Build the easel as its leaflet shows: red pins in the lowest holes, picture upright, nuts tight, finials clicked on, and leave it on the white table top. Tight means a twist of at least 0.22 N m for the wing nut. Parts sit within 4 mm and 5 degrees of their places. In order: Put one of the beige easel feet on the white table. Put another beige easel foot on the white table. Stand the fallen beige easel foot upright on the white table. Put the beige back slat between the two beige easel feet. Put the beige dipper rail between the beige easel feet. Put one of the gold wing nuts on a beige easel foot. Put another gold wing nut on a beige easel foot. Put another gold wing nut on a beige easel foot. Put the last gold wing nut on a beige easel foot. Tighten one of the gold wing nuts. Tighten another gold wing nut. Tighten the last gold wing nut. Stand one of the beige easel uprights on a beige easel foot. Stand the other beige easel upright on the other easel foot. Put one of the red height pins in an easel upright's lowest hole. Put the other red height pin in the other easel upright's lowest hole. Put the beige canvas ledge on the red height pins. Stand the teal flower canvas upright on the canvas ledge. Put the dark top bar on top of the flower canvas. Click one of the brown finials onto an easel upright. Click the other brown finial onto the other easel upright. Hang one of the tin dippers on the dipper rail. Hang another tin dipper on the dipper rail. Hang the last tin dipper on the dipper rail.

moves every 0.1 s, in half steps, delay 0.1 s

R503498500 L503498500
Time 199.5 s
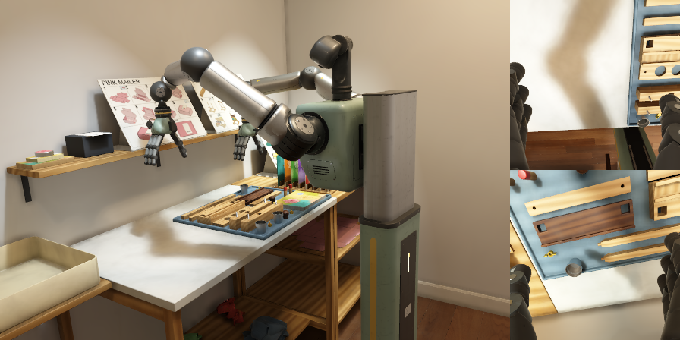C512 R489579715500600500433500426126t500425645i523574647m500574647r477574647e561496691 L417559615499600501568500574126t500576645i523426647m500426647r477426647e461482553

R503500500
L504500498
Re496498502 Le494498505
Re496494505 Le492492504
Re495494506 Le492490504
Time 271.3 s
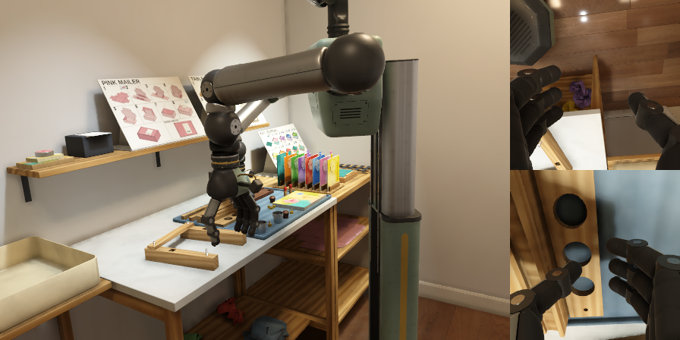C512 R478620650499600500583501444025t500478645i523519646m500521647r477521647e517509700 L482576460499600500429499429066t500543645i523459647m500459647r477459647e544491423

Rt500513496i500494499m500493498r500493498
Rt500501500i500499500m500499500r500499500
Rt500505499i500497500m500497500r500497500
Rt500496502i500502501m500502501r500502501
hold
hold
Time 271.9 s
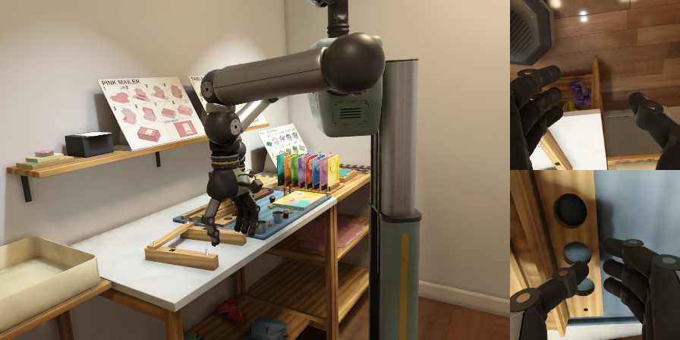C512 R478620650499600500583501444016t500483644i523517647m500517646r477516646e517509700 L482576460499600500429499429066t500543645i523459647m500459647r477459647e544491423

R503514500
R501528498501502498500r500501500
R501534498
R501532498
R502524501
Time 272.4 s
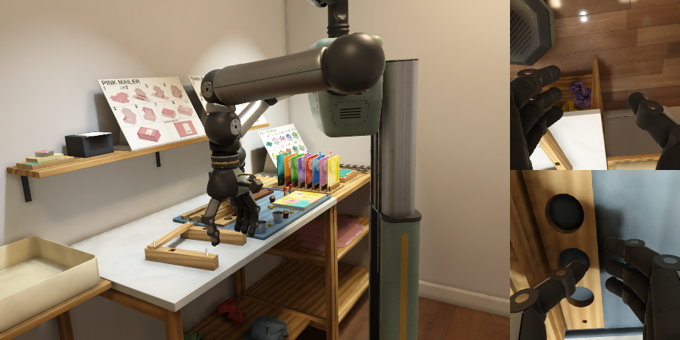C512 R478627650500600500583500443018t500482645i523518647m500517646r477517646e515512698 L482576460499600500429499429066t500543645i523459647m500459647r477459647e544491423

R504516501
R502508501
R502502501
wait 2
Rt500503500i500496500m500497500r500497500
Rt500504500i500495500m500495500r500496500
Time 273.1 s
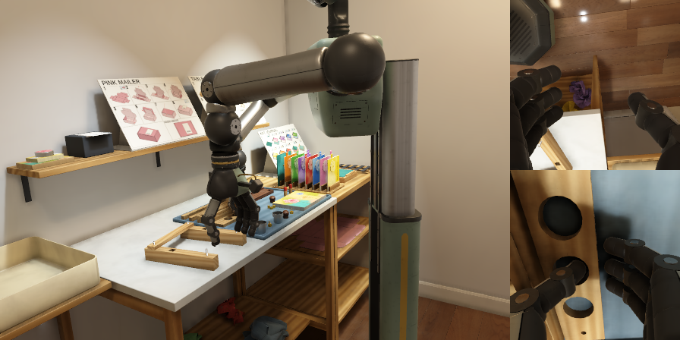C512 R478629650500600500582500443018t500482645i523518647m500517646r477517646e515513698 L482576460499600500429499429066t500543645i523459647m500459647r477459647e544491423

Rt500504500i500495500r500495500
Rt500504500i500495500m500495500r500495500
Rt500504500i500495500m500495500r500495500
Rt500505500i500495500m500495500r500495500
Rt500499500i500495500m500499500r500499500
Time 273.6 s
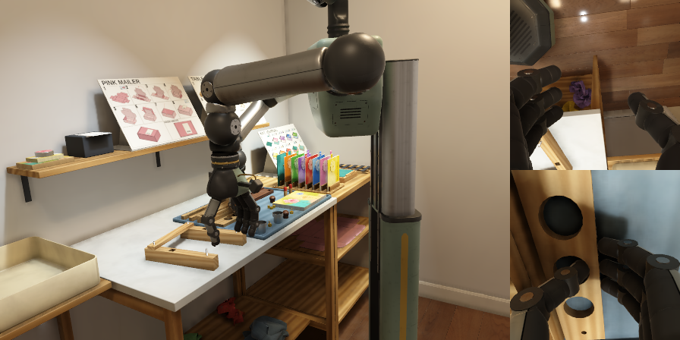C512 R478629650500600500582500443007t500486645i523511647m500511647r477511647e515513698 L482576460499600500429499429066t500543645i523459647m500459647r477459647e544491423

Rt500504498i500498499m500498499r500498499
Rt500511495i500496497m500495497r500495497
Rt500517492i500493496m500492496r500492496
Rt500517492i500492497
Ri500492497
R503486500
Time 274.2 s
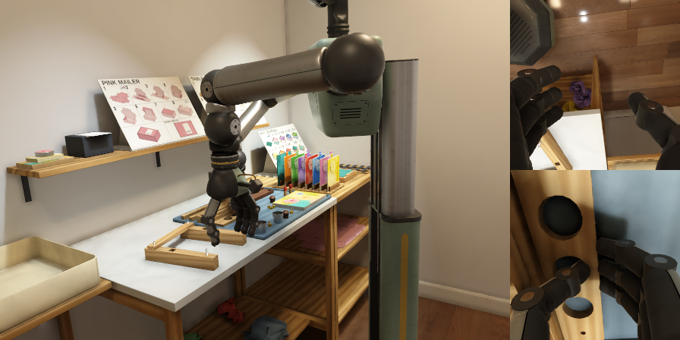C512 R478630650500600500582500443005t500487644i523510646m500510646r477510646e515513698 L482576460499600500429499429066t500543645i523459647m500459647r477459647e544491423

R503462500
R500438500m500492497e504468511
R501420498e506462512
R500424470500498500500e490472500
R498450423500496500500e453490472
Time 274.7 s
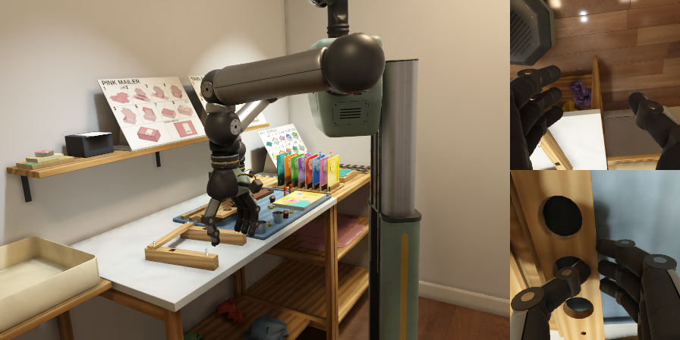C512 R478615649499600500583501444005t500487644i523509646m500510646r477510646e516506700 L482576460499600500429499429066t500543645i523459647m500459647r477459647e544491423

R494472390500494500500
R490482374500492500500
R492486373501492498500
R494486370500492500500e406496396
R496484371500492500500e412486388
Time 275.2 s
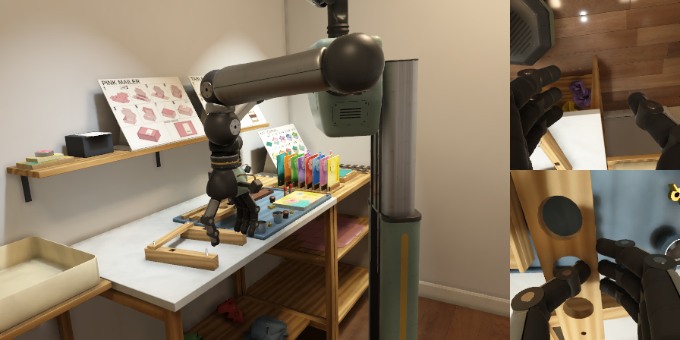C512 R476609618500600500586500449005t500487644i523509646m500510646r477510646e493508679 L482576460499600500429499429066t500543645i523459647m500459647r477459647e544491423

R495484375500494500500e423476383
R495486375498494499500e435478377
R493486374500492500500
R493486377500492500500e460486374
R494490382499494502500e471478380
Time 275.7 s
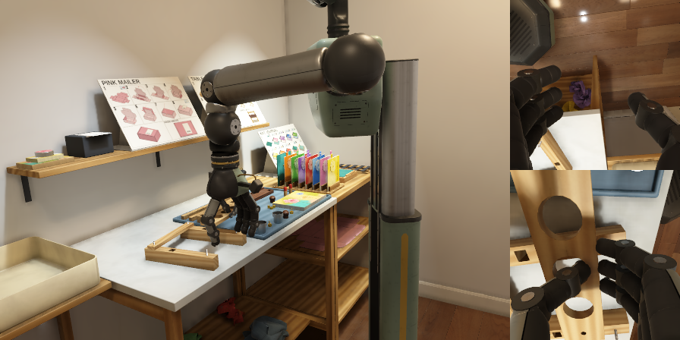C512 R474605583500600501589500455005t500487644i523509646m500510646r477510646e477503646 L482576460499600500429499429066t500543645i523459647m500459647r477459647e544491423

R495504401499494502500e485498395
R498528433e496522426
R499538462497498500500
R501536486
R501522498
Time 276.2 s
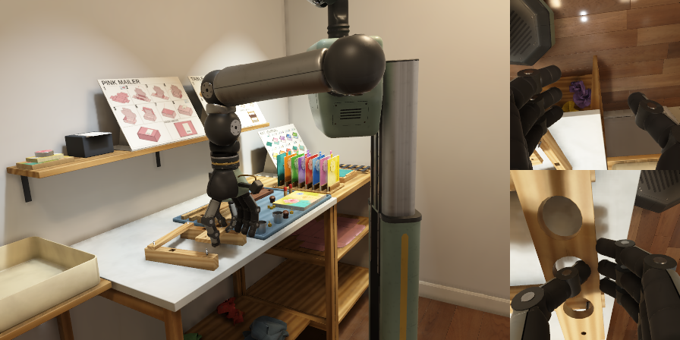C512 R473611562500600501591500458005t500487644i523509646m500510646r477510646e475507628 L482576460499600500429500429066t500543645i523459647m500459647r477459647e544491423

hold
hold
hold
hold
hold
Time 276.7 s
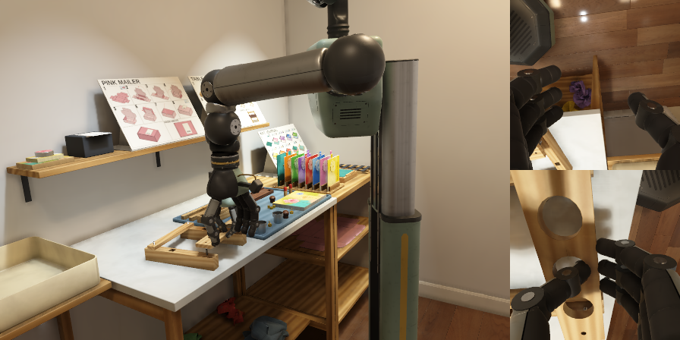C512 R473613562500600500591500459005t500487644i523509646m500510646r477510646e475508628 L482576460499600500429500429066t500543645i523459647m500459647r477459647e544491423

R502498504
hold
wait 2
R502500501
R502504501501498498500
R502508501
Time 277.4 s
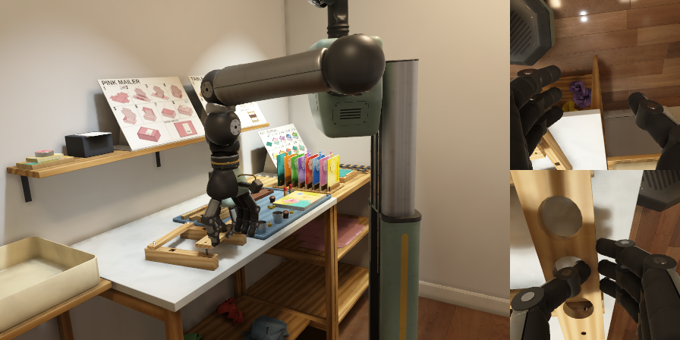C512 R473614562501600500591500459005t500487644i523509646m500510646r477510646e475508627 L482576460499600500429499429066t500543645i523459647m500459647r477459647e544491423

R502510501
R502510501
R503510502
R503510502
R502510501
